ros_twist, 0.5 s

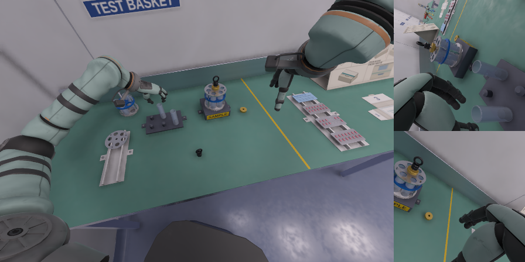R 527 -99 230, 0 0 -100, 100 0 0, 81, tips 13 -10 103, 18 89 104, 3 90 105. L 573 310 111, 30 17 -94, -48 88 0, 33, tips 13 -16 105, 18 -62 105, 3 -62 105. Base. Camera 198 22 464, 57 19 -80, 24 -97 -6

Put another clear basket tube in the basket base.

right_twist: {linear: {x: 0.000, y: 0.000, z: 0.000}, angular: {x: 0.00, y: 0.00, z: 0.00}}
right_gripper: {position: 0.081}
right_thumb: {thumb_x: 0.000, thumb_y: 0.000, thumb_z: 0.000}
right_index: {index_x: 0.000, index_y: 0.000, index_z: 0.000}
right_middle: {middle_x: 0.000, middle_y: 0.000, middle_z: 0.000}
left_twist: {linear: {x: 0.002, y: -0.001, z: -0.047}, angular: {x: 0.00, y: 0.00, z: 0.00}}
left_gripper: {position: 0.035}
left_thumb: {thumb_x: 0.000, thumb_y: 0.000, thumb_z: 0.000}
left_index: {index_x: 0.000, index_y: 0.000, index_z: 0.000}
left_middle: {middle_x: 0.000, middle_y: 0.000, middle_z: 0.000}
cmd_vel: {linear: {x: 0.000, y: 0.000}, angular: {z: 0.000}}
